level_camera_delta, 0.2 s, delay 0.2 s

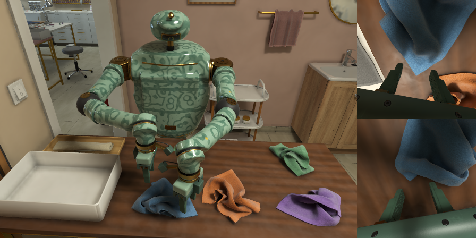R -109 612 633, 1 100 1, -13 1 -99, 50. L 31 631 520, 0 100 0, 53 0 85, 52. Base. Camera 686, 0 51 86, 100 0 0

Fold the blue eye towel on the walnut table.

R500501500 L500506499500529500497 B500500500
